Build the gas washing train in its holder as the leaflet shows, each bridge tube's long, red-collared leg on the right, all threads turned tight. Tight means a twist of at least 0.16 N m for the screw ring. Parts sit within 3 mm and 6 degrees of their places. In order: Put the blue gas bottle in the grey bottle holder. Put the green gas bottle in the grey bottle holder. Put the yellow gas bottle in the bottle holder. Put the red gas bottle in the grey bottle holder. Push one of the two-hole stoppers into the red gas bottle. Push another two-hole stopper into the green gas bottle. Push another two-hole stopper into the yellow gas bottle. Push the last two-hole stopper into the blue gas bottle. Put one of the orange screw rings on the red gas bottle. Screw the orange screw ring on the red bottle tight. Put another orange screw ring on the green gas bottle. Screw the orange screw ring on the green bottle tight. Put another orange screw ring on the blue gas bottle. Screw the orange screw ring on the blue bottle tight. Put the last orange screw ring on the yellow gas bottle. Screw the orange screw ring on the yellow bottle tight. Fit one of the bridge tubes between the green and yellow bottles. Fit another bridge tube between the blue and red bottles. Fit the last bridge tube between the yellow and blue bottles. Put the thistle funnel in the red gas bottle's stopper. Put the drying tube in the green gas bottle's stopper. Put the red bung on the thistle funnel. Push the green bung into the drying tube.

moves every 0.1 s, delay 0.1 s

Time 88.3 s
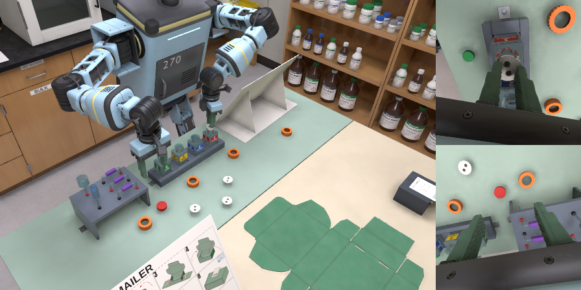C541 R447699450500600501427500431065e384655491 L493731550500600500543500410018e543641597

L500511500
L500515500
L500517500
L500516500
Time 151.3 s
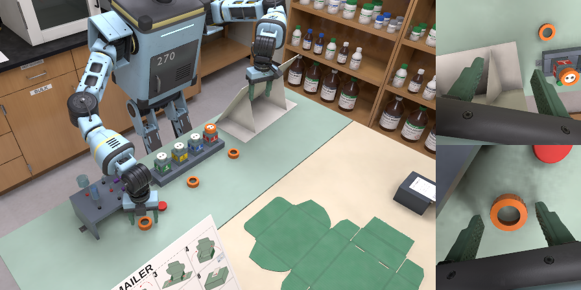C541 R433758445499600500599501511068e386678500 L540699555500600500408500460062e557640629

R499504500
R500501500
hold
R500500500500500500460
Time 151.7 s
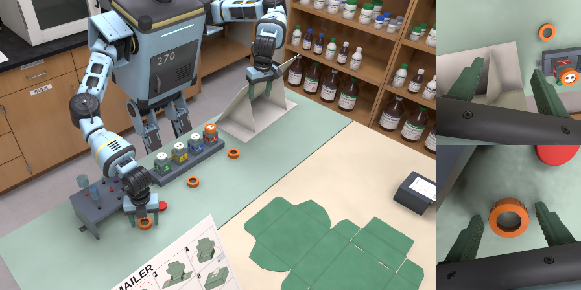C541 R433760445499600500599501511068e387679500 L540699555500600500408500460062e557640629

R500500500500500500460
R500500500500500500460
R500499500500500500460
R500499500500500500490
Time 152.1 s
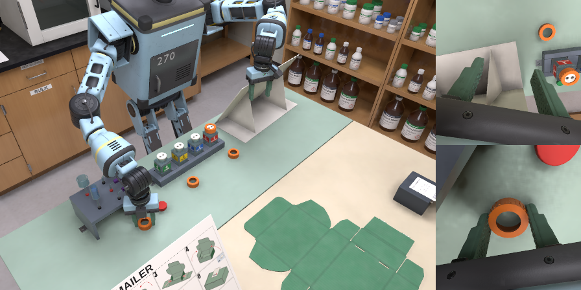C541 R433760445499600500599501511046e387679500 L540699555500600500408500460062e557640629

R500500500500500500490
R500500500500500500490
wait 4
R500494499
R500485499
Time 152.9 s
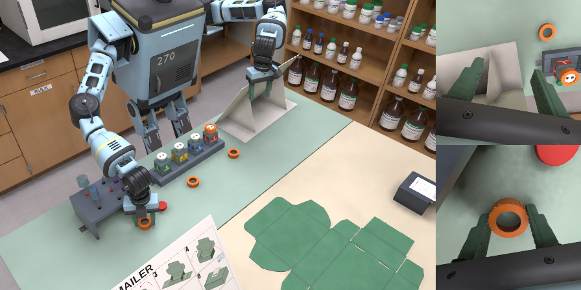C541 R433760445499600500599501511046e387679500 L540699555500600500408500460062e557640629

R500471500
R500460501
R500452502501499500500
R501451507501497500500e486477498
